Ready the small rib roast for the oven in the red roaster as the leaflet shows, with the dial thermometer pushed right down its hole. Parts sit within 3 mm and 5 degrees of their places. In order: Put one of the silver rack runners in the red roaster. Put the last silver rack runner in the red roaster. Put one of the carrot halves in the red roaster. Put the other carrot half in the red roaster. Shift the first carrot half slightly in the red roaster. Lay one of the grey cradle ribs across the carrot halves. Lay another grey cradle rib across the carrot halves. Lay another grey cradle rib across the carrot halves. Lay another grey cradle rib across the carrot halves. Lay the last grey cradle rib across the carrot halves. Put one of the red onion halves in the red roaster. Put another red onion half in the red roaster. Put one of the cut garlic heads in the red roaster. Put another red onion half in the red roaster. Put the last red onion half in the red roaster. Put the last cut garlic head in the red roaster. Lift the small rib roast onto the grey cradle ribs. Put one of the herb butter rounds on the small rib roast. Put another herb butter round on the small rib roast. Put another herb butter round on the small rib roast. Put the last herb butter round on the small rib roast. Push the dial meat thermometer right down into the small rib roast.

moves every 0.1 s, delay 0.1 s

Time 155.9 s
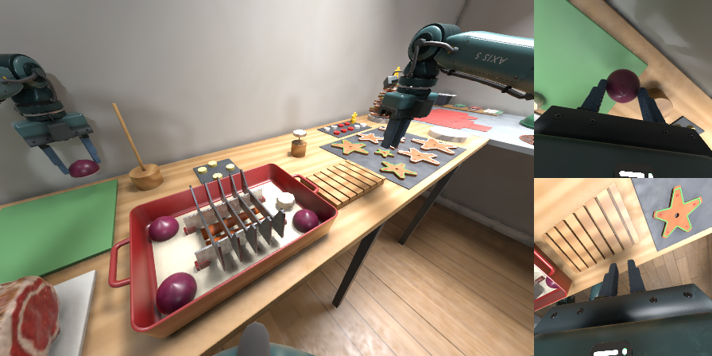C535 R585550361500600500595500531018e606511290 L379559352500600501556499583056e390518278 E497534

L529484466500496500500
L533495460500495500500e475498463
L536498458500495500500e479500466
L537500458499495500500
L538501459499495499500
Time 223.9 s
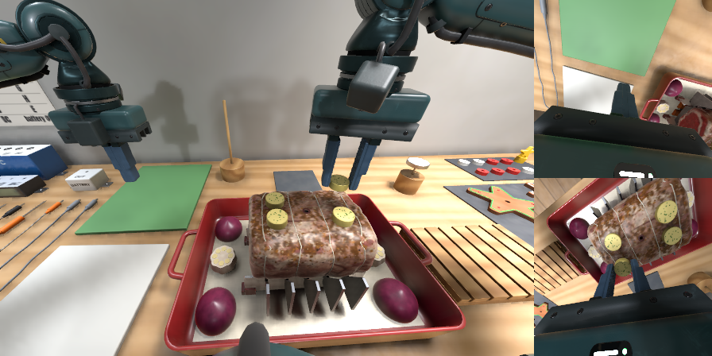C535 R530541305499600501402499521028e602502289 L437550321499600499600501510000e386513270 E497534

hold
R500501500
hold
hold
hold
R499508501
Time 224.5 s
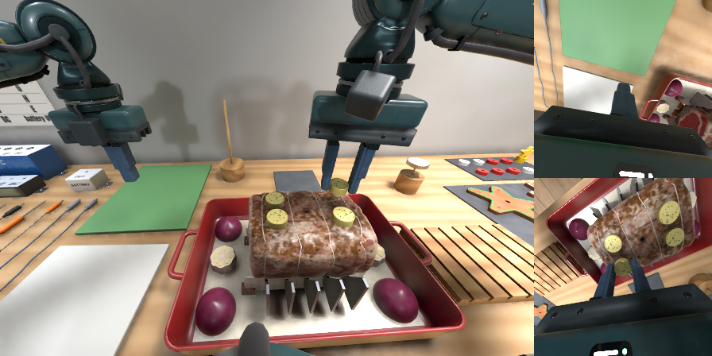C535 R530541305500600500402500521028e602503289 L437550321499600499600501510000e386513270 E497534

R499516501500500499500
R499518501
R499513500
R500508500
hold
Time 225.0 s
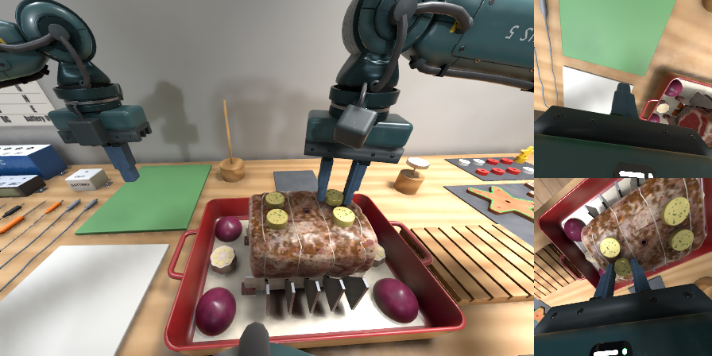C535 R530548306501600500402501521028e602505291 L437550321499600499600501510000e386513270 E497534

hold
R500501500
hold
hold
R500501500500500500510
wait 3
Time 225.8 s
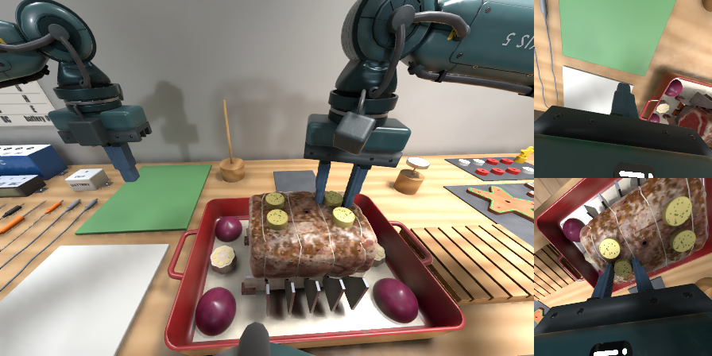C535 R530549306500600501402500521038e602506291 L437550321499600499600501510000e386513270 E497534

hold
hold
R500492500
R501483501e499492495
R508476505500502500500e502492492
R518476512500506500532e508496491
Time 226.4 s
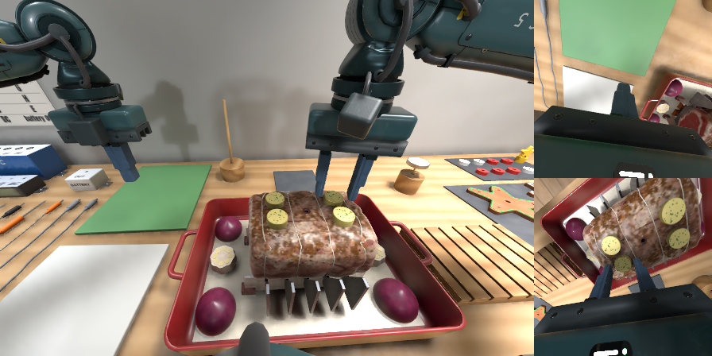C535 R530544306500600501402500521038e602504290 L437549321499600499600501510000e386513270 E497534

R529487520500510501500e516505490
R537500526500513500500e521512489
R542508528500514500500e522516489
R542509529500514500500e520515490
R542508529500514500500
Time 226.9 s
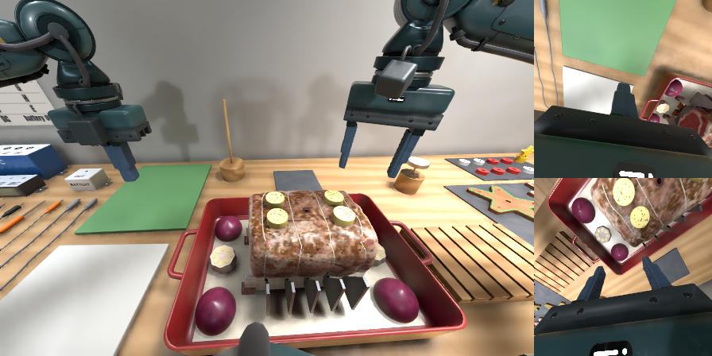C535 R548541318500600500409500541070e610507284 L437549321499600499600501510000e386513270 E497534

R541508529500514500500
R541508528501514499500
R542508529501514499500
R541508529501514500500
R542509529500515500500e505505496
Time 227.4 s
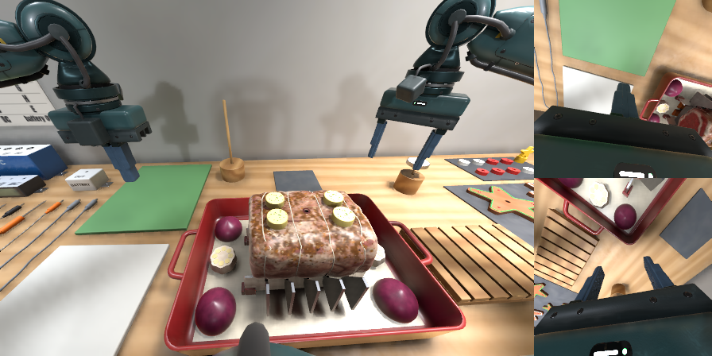C535 R571545333500600500422500563070e617515281 L437550321499600499600501510000e386513270 E497534

R542508528500514500500
R542507529501514500500
R541509529501514500500
R541508529501514500500
R539508529500514499500
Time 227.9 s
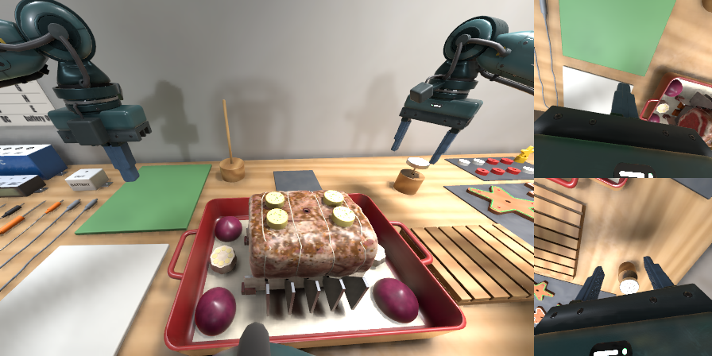C535 R595550350499600500444499583070e618518282 L437549321499600499600501510000e386513270 E497534

R536509527500513499500
R525513518501509500500
R513514509501504500500
R504509504
R500504502
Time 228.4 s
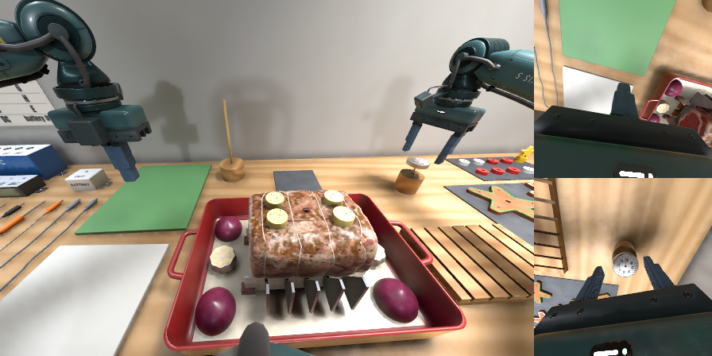C535 R607556358499600500456500590070e616520285 L437549321499600499600501510000e386513270 E497534

hold
hold
hold
R503503503500501499500
R506508505
R505516505
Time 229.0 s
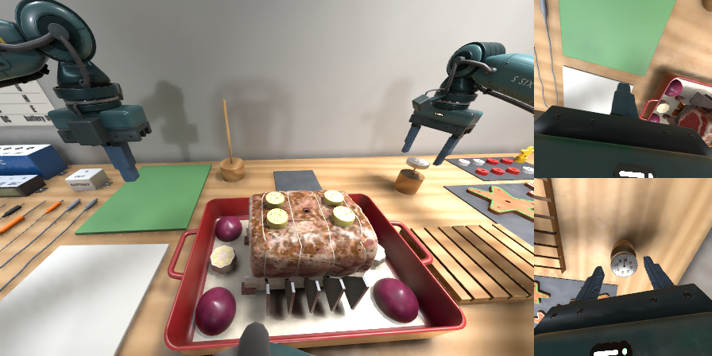C535 R608557359500600500456500590070e616520286 L437549321499600499600501510000e386513270 E497534

R503521502
R501520500
R501514500
R500507500
hold
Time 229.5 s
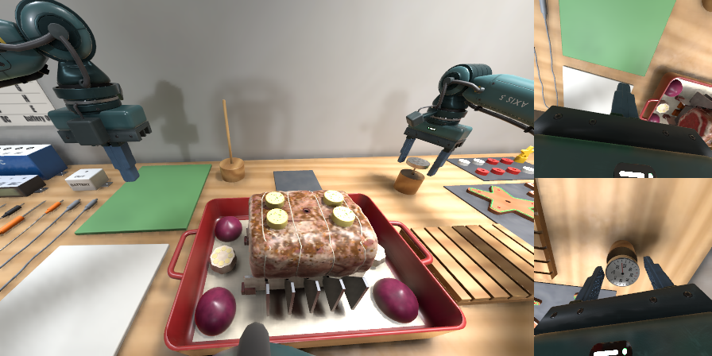C535 R609566359501600500456500590070e617524286 L437549321499600499600501510000e386513270 E497534

hold
R500500500500500500476
hold
hold
hold
hold
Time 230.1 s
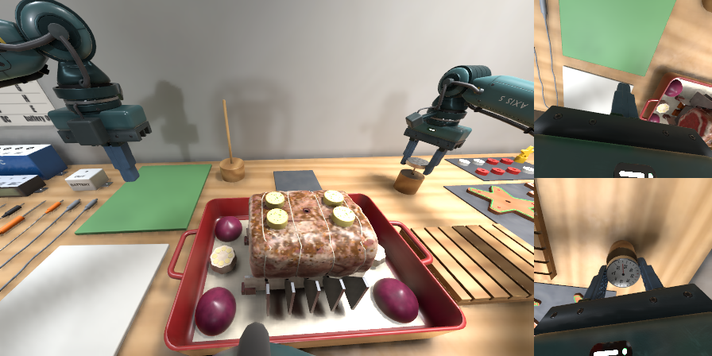C535 R609566359501600500456500590051e617524286 L437549321499600499600501510000e386513270 E497534

hold
R500500500500500500494
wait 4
R500491500
R500479500e495489502
R499464500e491483504
R499454499e487479506
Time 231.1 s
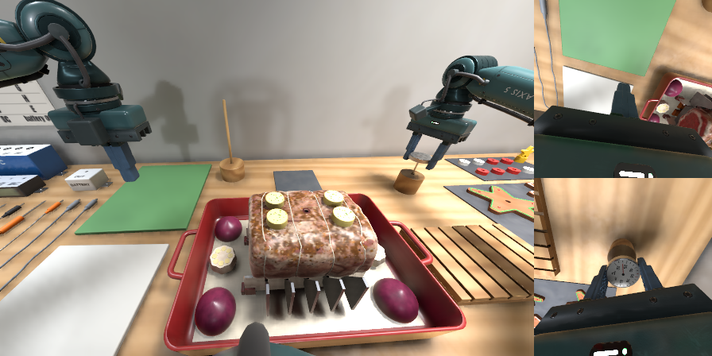C535 R609560359501600500457500590050e616522286 L437549321499600499600501510000e386513270 E497534

R495449497
R489450493
R478457485500499499500e493478494
R468467478e498476487
R460479473e503479482
